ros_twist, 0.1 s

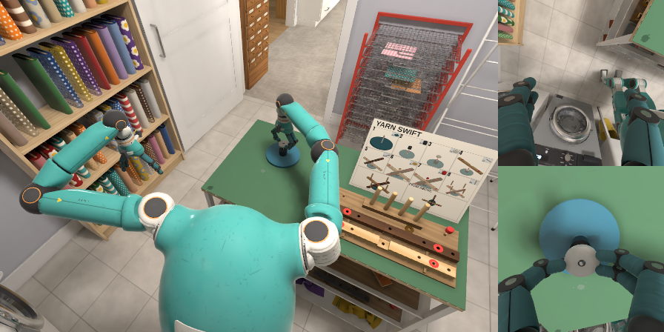R 653 -81 79, -2 -2 -100, -55 -83 3, 38, tips 0 -28 129, 12 27 130, -12 27 130. L 301 428 210, 0 0 -100, 0 -100 0, 126, tips 0 75 145, 12 -74 147, -12 -74 147. Base. Camera -248 -149 955, 64 17 -75, 21 -98 -5

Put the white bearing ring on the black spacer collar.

right_twist: {linear: {x: 0.000, y: 0.000, z: 0.000}, angular: {x: 0.00, y: 0.00, z: 0.00}}
right_gripper: {position: 0.023}
right_thumb: {thumb_x: 0.000, thumb_y: 0.000, thumb_z: 0.000}
right_index: {index_x: 0.000, index_y: 0.000, index_z: 0.000}
right_middle: {middle_x: 0.000, middle_y: 0.000, middle_z: 0.000}
left_twist: {linear: {x: 0.000, y: 0.000, z: 0.000}, angular: {x: 0.00, y: 0.00, z: 0.00}}
left_gripper: {position: 0.126}
left_thumb: {thumb_x: 0.000, thumb_y: 0.000, thumb_z: 0.000}
left_index: {index_x: 0.000, index_y: 0.000, index_z: 0.000}
left_middle: {middle_x: 0.000, middle_y: 0.000, middle_z: 0.000}
cmd_vel: {linear: {x: 0.000, y: 0.000}, angular: {z: 0.00}}
